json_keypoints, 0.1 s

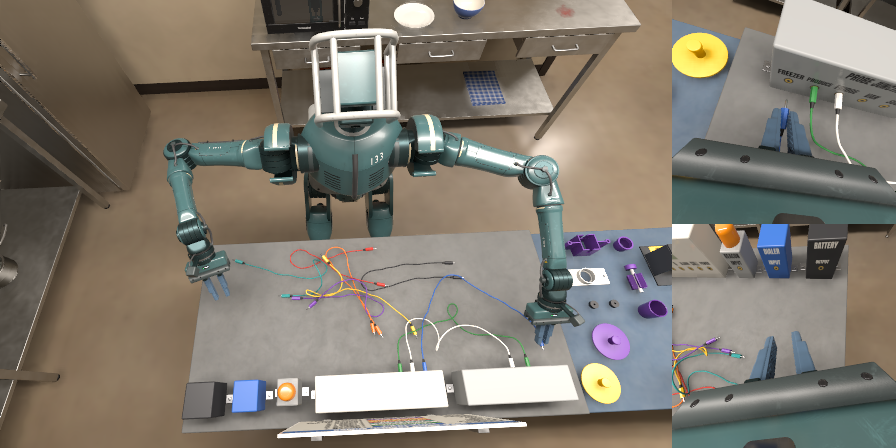R 412 -412 176, 61 19 -77, 29 -96 0, 23. L 585 531 77, 65 -1 -76, 0 -100 2, 11. Base. Camera 702 -68 1159, -45 1 -89, 6 100 -2
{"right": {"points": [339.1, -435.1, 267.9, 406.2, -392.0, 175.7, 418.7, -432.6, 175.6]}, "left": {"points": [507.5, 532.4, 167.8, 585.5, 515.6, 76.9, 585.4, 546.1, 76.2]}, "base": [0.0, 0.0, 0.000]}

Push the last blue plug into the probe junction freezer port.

{"right": {"points": [338.9, -435.1, 267.9, 406.1, -392.0, 175.8, 418.5, -432.6, 175.7]}, "left": {"points": [527.3, 533.0, 151.6, 605.5, 521.8, 60.7, 605.4, 541.8, 60.4]}}
